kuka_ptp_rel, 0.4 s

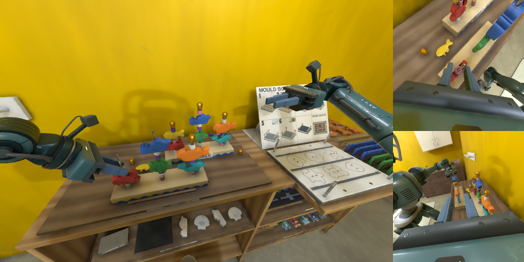R joints 83 52 -60 58 -24 99 -73, 511 -271 272, -14 98 -15, 99 15 0, 27. L joints 85 79 -73 133 -86 61 5, 401 202 120, 40 -47 -78, -77 -64 -1, 27. Torso joints 279. Base. Camera 119 -5 410, 86 -4 -52, -5 -100 0

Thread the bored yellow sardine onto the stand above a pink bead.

L: PTP_REL {A1 3.01, A2 7.86, A3 4.49, A4 3.89, A5 8.81, A6 3.70, A7 -3.23}
